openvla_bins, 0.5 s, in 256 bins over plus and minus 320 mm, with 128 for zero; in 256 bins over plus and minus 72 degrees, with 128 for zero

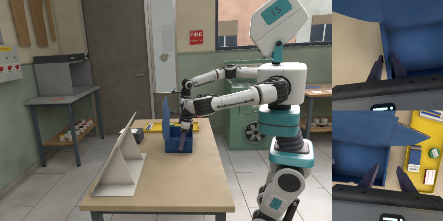R 100 69 1619, -15 93 34, 11 -32 94, 60. L 88 216 1404, -15 95 28, 12 -26 96, 30. Base. Camera 1427, -5 -96 -27

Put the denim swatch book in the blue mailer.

128 128 128 128 128 128 119 126 109 123 128 128 128 59 128 128 128
